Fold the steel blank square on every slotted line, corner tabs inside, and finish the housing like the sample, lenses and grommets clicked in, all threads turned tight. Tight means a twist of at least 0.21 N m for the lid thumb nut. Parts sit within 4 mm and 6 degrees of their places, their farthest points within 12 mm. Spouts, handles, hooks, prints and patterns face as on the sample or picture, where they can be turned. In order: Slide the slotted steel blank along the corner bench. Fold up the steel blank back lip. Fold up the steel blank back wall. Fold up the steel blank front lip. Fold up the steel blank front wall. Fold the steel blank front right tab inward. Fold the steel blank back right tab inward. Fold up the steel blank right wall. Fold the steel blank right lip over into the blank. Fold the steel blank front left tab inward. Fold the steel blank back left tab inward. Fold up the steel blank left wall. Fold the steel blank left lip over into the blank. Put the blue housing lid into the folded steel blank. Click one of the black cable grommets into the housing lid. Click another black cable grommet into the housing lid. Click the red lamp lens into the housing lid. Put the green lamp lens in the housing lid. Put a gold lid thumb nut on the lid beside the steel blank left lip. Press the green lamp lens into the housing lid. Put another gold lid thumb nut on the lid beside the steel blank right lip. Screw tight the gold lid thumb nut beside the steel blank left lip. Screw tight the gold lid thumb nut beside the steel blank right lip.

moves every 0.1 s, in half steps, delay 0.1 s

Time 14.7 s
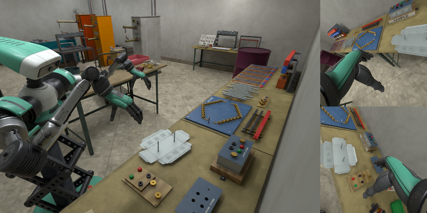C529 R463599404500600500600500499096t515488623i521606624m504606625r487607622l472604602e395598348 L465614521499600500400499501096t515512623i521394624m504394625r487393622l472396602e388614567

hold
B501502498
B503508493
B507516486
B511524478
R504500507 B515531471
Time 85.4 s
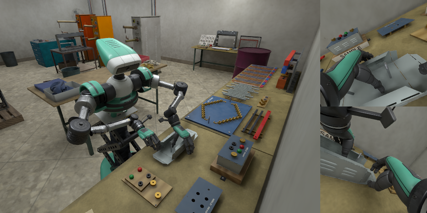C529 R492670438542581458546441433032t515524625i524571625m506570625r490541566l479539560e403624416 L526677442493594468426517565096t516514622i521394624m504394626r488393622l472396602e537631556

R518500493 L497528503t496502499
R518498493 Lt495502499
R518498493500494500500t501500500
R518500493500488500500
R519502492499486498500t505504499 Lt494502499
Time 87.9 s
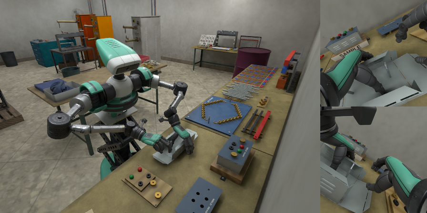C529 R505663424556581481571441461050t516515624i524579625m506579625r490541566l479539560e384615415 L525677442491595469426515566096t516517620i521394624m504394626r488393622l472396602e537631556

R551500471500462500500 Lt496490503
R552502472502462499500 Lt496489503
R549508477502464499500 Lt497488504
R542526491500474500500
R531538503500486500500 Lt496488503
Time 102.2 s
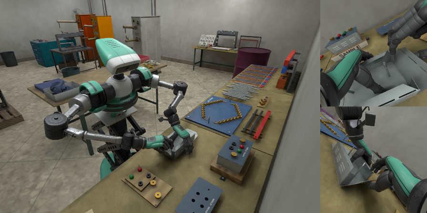C529 R507663429556582511580443516036t514520624i524571625m506571625r490540566l478539559e381615416 L525676443491595470427514566096t514515621i521394624m504394626r488393622l472396602e537631556

R527496527501504502500t509517497
R529498528
R527500527t509516497 Lt500492502
R519500520t509515497
R511500509
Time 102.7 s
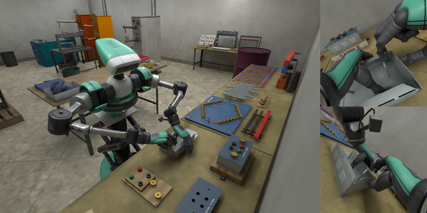C529 R511662434555583509582444514033t514524624i524571625m506571625r490540566l478539559e387609415 L525676443491595470427514566096t513514621i521394624m504394626r488393622l472396602e537631556

R498496494
R483492480503502500500t510514497
R477490472506506501500 Lt501491502
R474492472513510500500t504504499 Lt500492502
R478496477521516501500t496492502
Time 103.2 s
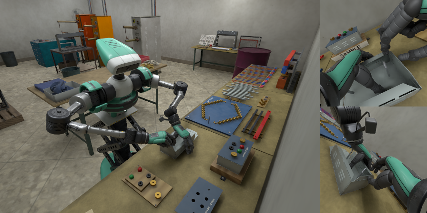C529 R509660432555583510582444512021t522536622i524571625m506571625r490540566l478539559e383609416 L525676443491595470426514566096t515514621i521394624m504394626r488393622l472396602e537631556

R482498484527522501500t493487502
R485498489528524503500t493488502
R487498490528524503500e485480504
R485498489528524503500e487478506 Le498512501
R485498489528524503500e484484506
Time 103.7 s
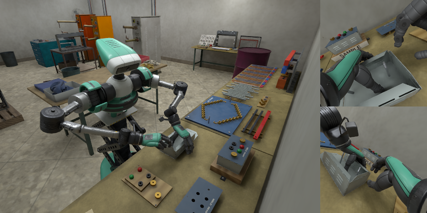C529 R503659429558580517582445484033t516523624i524571625m506571625r490540566l478539559e377607417 L525676443491595470426514566096t514514622i521394624m504394626r488393622l472396602e537631556

R487496490527522504500
R486500493524520504500
R489502493520516502500
R494502492514512501500e487508503
hold
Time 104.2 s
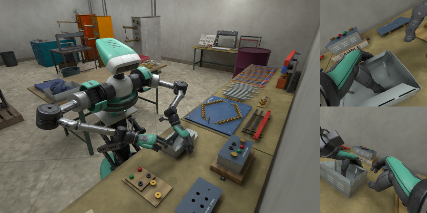C529 R499657428560576524577452457034t515523624i524571625m506571625r490540566l478539559e373605419 L525676443491595470426514566096t514514622i521394624m504394626r488393622l472396602e537630556

hold
hold
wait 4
Rt504502500i500504501
Rt528515498i501519500m500513503r500499507l500500501
Rt547536485i502547491m500536503r498507532l500500516
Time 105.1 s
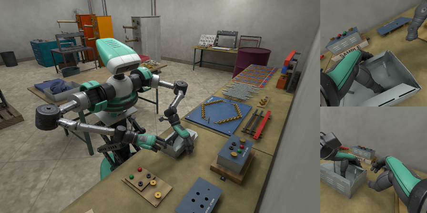C529 R499657428561576524576454454034t516523624i524572625m506571625r490540566l478539559e372606419 L525676443491595470426514566096t514514622i521394624m504394626r488393622l472396602e538630556

Rt545553468i502557479m499566487r494547553l492522540
Rt518560457i501547474m498562477r490592532l483565535
Rt492549462m498539477r494589500l481578508
Rt490525479i500511490r500551481l486554487
Rt494507496i499500500m500503497l495520487
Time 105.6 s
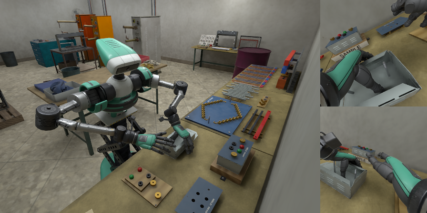C529 R499657428561576524576454454035t567594580i526639601m504647608r481624615l462598602e372606419 L525676443491595470426514566096t514514622i521394624m504394626r488393622l472396602e538630556

Rt500492507i494478519m499479515r501495503l498502498
Rt493478514i491446530m499431519r502457517l503479512
Rt481466512i492420522m501402486r505414498l512442510
Rt466460501i497435508m503423456r507417460l519427478
Rt466459495i500464498m502466457r505452451l515448458
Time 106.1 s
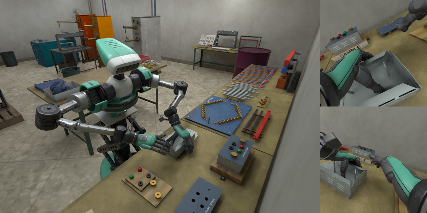C529 R498657428561576524576454454000t557588586i517589628m504577621r485587620l463590603e372606419 L525676443491595470426514566096t514514622i521394624m504394626r488393622l472396602e538630556

Rt467457494i500487498r502488469l510482464
Rt471458491i499493498
Rt474459490m500499498r500500494l500500496
Rt473458490i499494499m500499498l500501498
Rt475460491i498496499m500500496
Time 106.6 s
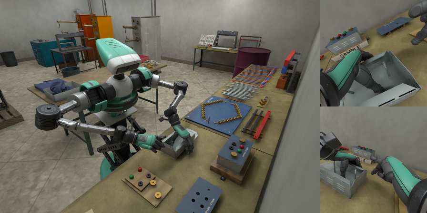C529 R498657428561576524576454454000t552587591i515559627m506543578r490539569l478538561e372606419 L525676443491595470426514566096t514514622i521394624m504394626r488393622l472396602e538630556

Ri497497499m500501497
Rt490471495i499494498
Rt496491498
Rt498496499
Rt498496499i498498499
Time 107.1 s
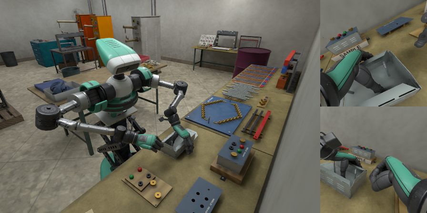C529 R498657428561576524576454454000t527547581i517551625m506544574r490540567l478539559e372606419 L525676443491595470426514566096t514514622i521394624m504394626r488393622l472396602e538630556

Rt498497499i499498499
Rt498499499
Rt497500500
Ri499500500
hold
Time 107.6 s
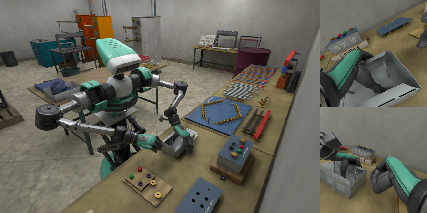C529 R498657428561576524576454454000t524544580i517548624m506544574r490540567l478539559e372606419 L525676443491595470426514566096t514514622i521394624m504394626r488393622l472396602e538630556

Rt499500500
Rt499500500i500499500
hold
hold
hold
hold
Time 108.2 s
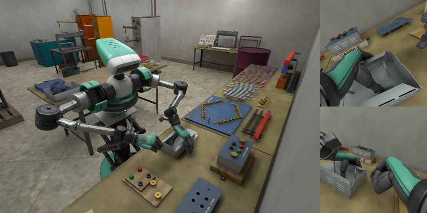C529 R499657428561576524576454454000t521544580i517548625m506544574r490540567l478539559e372606419 L525676443491595470426514566096t514515622i521394624m504394626r488393622l472396602e538630556

Lt500493502
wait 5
Lt500492501
Lt500493501
hold
hold
hold
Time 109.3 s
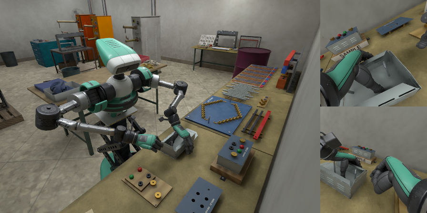C529 R498657428561576524576454454000t521544580i517548625m506544574r490540567l478539559e372606419 L525676443491595470427514566096t514514621i521394624m504394626r488393622l472396602e538630556

hold
hold
Lt499494501
hold
hold
hold
hold
hold
hold
Lt500494501
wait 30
R516508510
R530514524502498499500
R534518529
R529518523501498502500
R521514516
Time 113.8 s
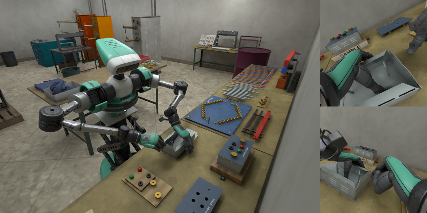C529 R503659432561575525576453455000t521544580i517548625m506544574r490540567l478539559e377607417 L525676443491595470427514566096t514514621i521394624m504394626r488393622l472396602e538630556

R513512510 Lt500494501
R509510505
R507514505
R509518508
R511520509498498504500
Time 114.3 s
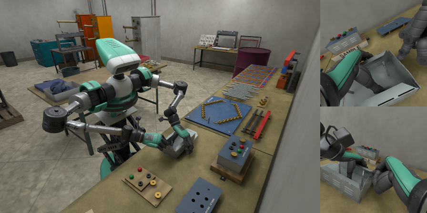C529 R506661435561575525576453455000t521544580i517548624m506544574r490540567l478539559e381608416 L525676443491595470427514566096t513514621i521394624m504394626r488393622l472396602e538630556

R515522511494498508500 Lt502495501
R515522511487500513500
R513524510484500516500e537476500
R511524507483500517500e528480500
R508524504486500517500e530484501
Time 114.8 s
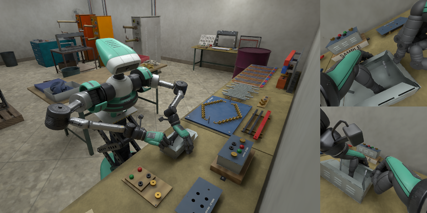C529 R507662437556580518579454459000t521544580i517548625m506544574r490540567l478539559e386603416 L525676443491595470427514566096t514513621i521394624m504394626r488393622l472396602e538630556

R508522501489500515500
hold
R503522497498498504500
hold
R505520496501500504500
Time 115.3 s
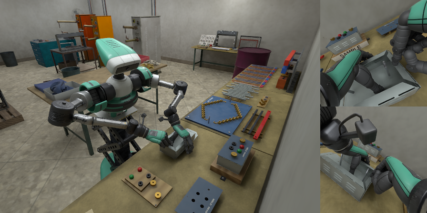C529 R508663438550586511582457463000t521544580i517548625m506544574r490540567l478539559e390600417 L525676443491595470427514566096t514513621i521394624m504394626r488393622l472396602e538630556

hold
Lt501494502
hold
hold
hold
Lt502494501
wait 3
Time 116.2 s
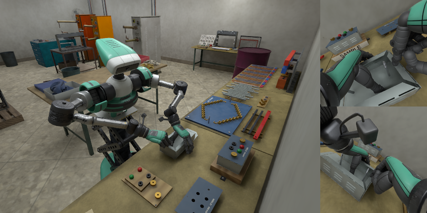C529 R508663438550586510582457463000t521544580i517548625m506544574r490540567l478539559e390599417 L525676443491595470427514566096t514513621i521394624m504394626r488393622l472396602e538630556

hold
Ri500499499
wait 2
Ri500497499
Ri500499500
Ri501497499
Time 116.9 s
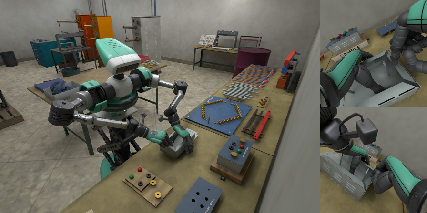C529 R508663438550586510582457463000t521544580i517549624m506544574r490540567l478539559e390599417 L525676443491595470427514566096t514513621i521394624m504394626r488393622l472396602e538630556

Ri501496499
hold
hold
R503520497i500498499
hold
hold
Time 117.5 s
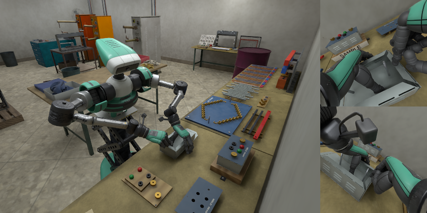C529 R508663438550586510582457463000t521544580i518547624m506544574r490540567l478539559e390599417 L525676443491595470427514566096t515513621i521394624m504394626r488393622l472396602e538630556

Ri499500500
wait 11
Ri500501500
hold
hold
hold
Ri499502501
hold
Lt502495501
Ri500501500
hold
hold
hold
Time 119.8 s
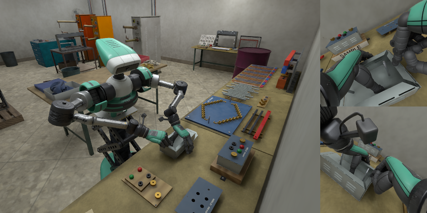C529 R508663438550586510582457463000t521544580i517548624m506544574r490540567l478539559e390599417 L525676443491595470427514566096t515513621i521394624m504394626r488393622l472396602e538630556

Ri499501500
hold
hold
hold
Ri499502500
hold
Ri499503500
Ri499504500
hold
Ri499505501
Ri499505501
Ri499506501
hold
Ri498507501
hold
Ri498507501
Ri498507501
Ri498508501
hold
hold
Ri498508501
Ri498509502
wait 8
R497500484510500497500e477522498 Lt503495501
R490484472516500492500e452528498 L503528495
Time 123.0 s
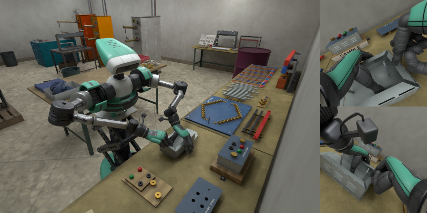C529 R508663438550586511583457463000t521544580i517551625m506544574r490540567l478539559e390599417 L525676443491595470427515566096t515513621i521394624m504394626r488393622l472396602e538630556

R488466458518506493500e452510501 L506506498
R492456452515512503500i500497499e470484507 L506480501t501485505i500502501m500503500r500503500l500502501e499508506
R503466453510516515500i501495499e502460509 L509450505494496492500t498483503i500508501m500508500r500509500l500506503e505486509
R512472459502520524500i501496499e530438511 L512424511t498483501i500512501m500511500r500511500l500508504e507464512
R515482462499522530500e546438514 L514408517497498497500t499491499i500509500m500511500r500510499e507458515
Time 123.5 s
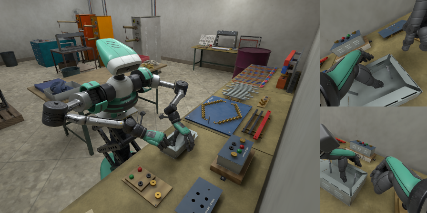C529 R506655427549586517579465450000t521544580i517549625m506544574r490540567l478539559e382599417 L527670443494595468426517565083t516498625i521402626m504400626r488400622l472400604e538629557

R516486463500520528500e547450513 L515404524499496498500t499493499i500505498m500511499r500511500l501505502e507460520
R513490468501516523500e539466509 L518426547497492490500t499490500i500507499m500512500r500511500l501508503e508468540
R509494477501512517500e529480507 L522460576496484480500t500488500i500511500m500512500r500512500l500512502e507482562
R504496489501508510500 L523488596495480473500t500490500i500512500m500512500r500512500l500515502e503496573
L522504601496478470500t500493500i500512500m500512500r500512500l500513500e499504577
